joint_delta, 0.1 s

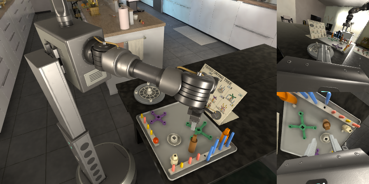R joints 85 83 -112 102 -63 -6 0, 342 -583 1007, 0 0 -100, -96 -29 0, 45. L joints 15 38 -30 73 -49 44 12, 481 208 988, 30 -95 0, -95 -30 0, 0. Torso joints 934. Base. Camera -272 -827 1753, 52 57 -64, 71 -70 -5

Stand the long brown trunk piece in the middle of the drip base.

R477518492464534512448500 L501500499498500501500501 B500500500
